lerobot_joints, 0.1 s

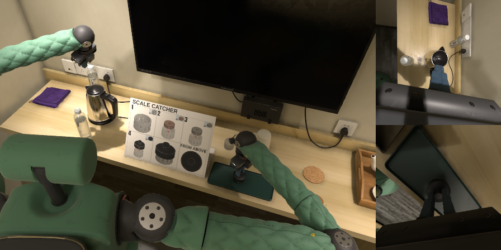R joints 113 101 -120 129 -99 87 165, 469 -573 65, 1 -1 -100, 69 -72 1, 18. L joints 111 36 -92 101 82 -102 124, 814 149 399, 36 28 -89, 85 -50 18, 0. Torso joints 553. Base. Camera -382 -350 1205, 71 1 -70, 2 -100 0
{"right_j1.pos": 112.9, "right_j2.pos": 101.4, "right_j3.pos": -119.9, "right_j4.pos": 128.9, "right_j5.pos": -98.9, "right_j6.pos": 86.7, "right_j7.pos": 165.1, "right_grip.pos": 16, "left_j1.pos": 111.1, "left_j2.pos": 35.7, "left_j3.pos": -92.1, "left_j4.pos": 101.0, "left_j5.pos": 81.6, "left_j6.pos": -102.4, "left_j7.pos": 123.5, "left_grip.pos": 0, "t1.pos": 553.4, "forward.pos": 0.0, "left.pos": 0.0, "turn_left.pos": 0.0}

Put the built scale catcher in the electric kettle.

{"right_j1.pos": 112.5, "right_j2.pos": 101.4, "right_j3.pos": -120.3, "right_j4.pos": 128.7, "right_j5.pos": -99.0, "right_j6.pos": 86.4, "right_j7.pos": 165.6, "right_grip.pos": 0, "left_j1.pos": 110.9, "left_j2.pos": 35.5, "left_j3.pos": -92.1, "left_j4.pos": 100.9, "left_j5.pos": 81.5, "left_j6.pos": -102.3, "left_j7.pos": 123.7, "left_grip.pos": 0, "t1.pos": 552.3, "forward.pos": -0.1, "left.pos": 0.0, "turn_left.pos": 0.0}
